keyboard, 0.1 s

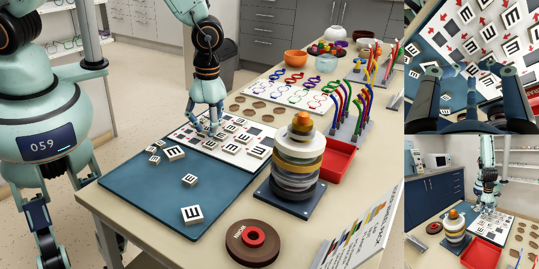R 8 429 727, 0 100 -1, 98 0 -22, 28, tips 0 -21 146, 20 11 146, -19 11 146. Base. Camera 485, -1 52 85, 100 2 0

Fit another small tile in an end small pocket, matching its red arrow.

> d12 w26 e2 x15
